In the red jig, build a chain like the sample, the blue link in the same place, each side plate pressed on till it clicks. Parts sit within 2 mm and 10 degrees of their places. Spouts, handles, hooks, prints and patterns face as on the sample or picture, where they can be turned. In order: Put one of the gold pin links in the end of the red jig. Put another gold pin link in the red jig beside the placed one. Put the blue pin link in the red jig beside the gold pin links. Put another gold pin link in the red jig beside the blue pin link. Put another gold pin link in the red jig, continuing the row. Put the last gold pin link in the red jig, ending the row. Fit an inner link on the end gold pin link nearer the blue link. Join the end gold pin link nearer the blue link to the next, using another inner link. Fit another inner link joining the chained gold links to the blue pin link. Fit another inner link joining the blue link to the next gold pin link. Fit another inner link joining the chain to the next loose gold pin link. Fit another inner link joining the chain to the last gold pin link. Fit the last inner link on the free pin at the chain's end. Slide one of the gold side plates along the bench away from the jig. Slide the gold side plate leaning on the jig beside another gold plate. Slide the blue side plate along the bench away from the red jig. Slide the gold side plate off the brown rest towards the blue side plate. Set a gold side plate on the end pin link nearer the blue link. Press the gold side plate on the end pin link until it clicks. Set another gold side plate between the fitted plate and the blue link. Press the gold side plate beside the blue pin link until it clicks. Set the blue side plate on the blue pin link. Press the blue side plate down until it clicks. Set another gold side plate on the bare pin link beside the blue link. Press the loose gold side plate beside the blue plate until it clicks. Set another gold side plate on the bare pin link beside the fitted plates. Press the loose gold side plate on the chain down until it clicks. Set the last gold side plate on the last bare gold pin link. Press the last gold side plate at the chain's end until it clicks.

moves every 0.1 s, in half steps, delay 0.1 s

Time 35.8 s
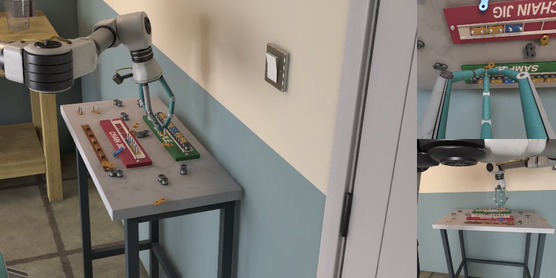C523 R465670663523597501525493596003t500492699i507504699m494503699e415600577

R390506574499530507500e528498549
R395510572500530506500e529500555
R409518563500526504500
R426526551500524504500i496496498m505499499
R449532534499516503500
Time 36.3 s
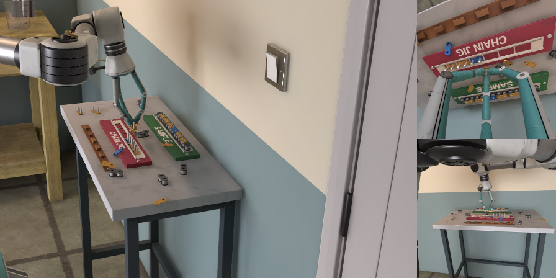C523 R444673677519598497545495589003t500492699i507504699m494503699e421601588

R471532518499510503500
R486526508
Ri495497498m504497498
hold
R498498501
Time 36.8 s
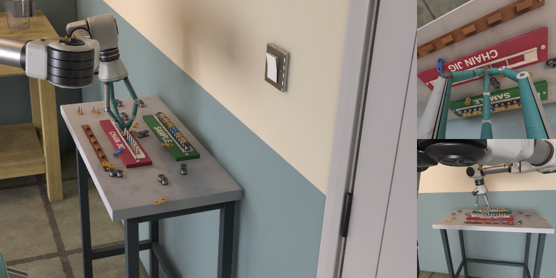C523 R441678679518598495549496587003t500492699i507504699m494503699e423603591

hold
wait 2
R501498502500498500500
R501498504499496498500
R500502506492496497500
R499506507487498494500
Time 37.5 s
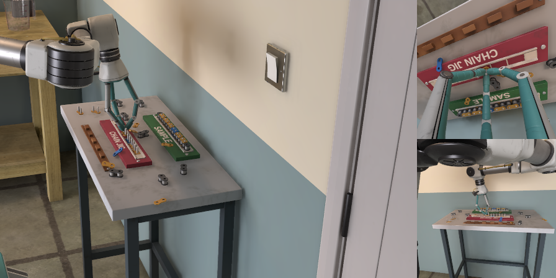C523 R441678679518598495547496588003t500492699i507504699m494503699e423603592

R497508508487500494500
R498508505
R495504504
R496502501500500500500
R497502499508500503500
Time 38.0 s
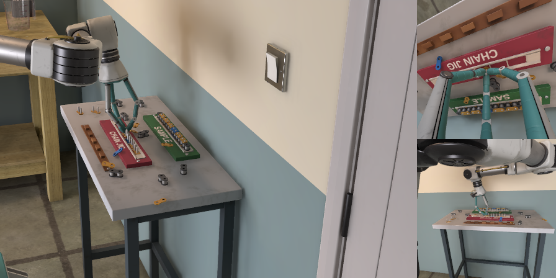C523 R441680680520597489547500588003t500492699i507504699m494503699e424604596

R499502496513500506500
R500500494512500504500
hold
hold
hold
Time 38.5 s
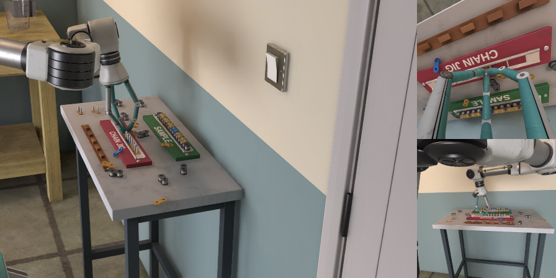C523 R441680679518598495547495588003t500491699i507504699m494503699e423605592

hold
hold
R498500501
hold
Rm503498499
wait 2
Rt500502500i498499499m501499500
Rt500499500i500500501m501500500
R498498501i501500500m499500500
Rt500498500i501501500m499501500
Rt500498500i502501500m498501500
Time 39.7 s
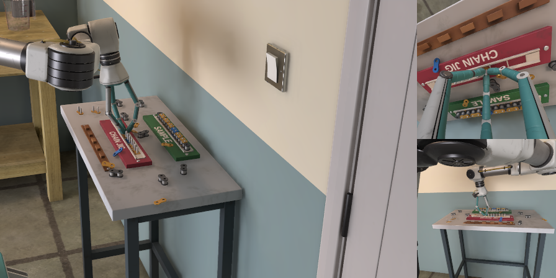C523 R441681679518598495547496588006t500490699i508505700m493504700e423605592

R496496501t500497500i503501500m497502500
R496486501500498500500t500495500i505503500m494504500
R496478501500496500500
R493470505499488503500
R489470511497480503500
R482470520495470504500e506480509
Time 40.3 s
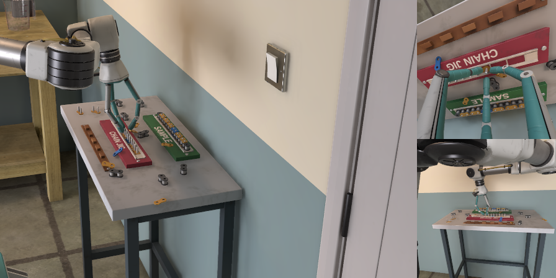C523 R441678679518598496545496589018t500484699i513507700m487508700e423604591

R475472529495464504500e508480520
R469476536493458505500e510482526
R465480542493456505500
R463486543494454507500
R461490544494454507500
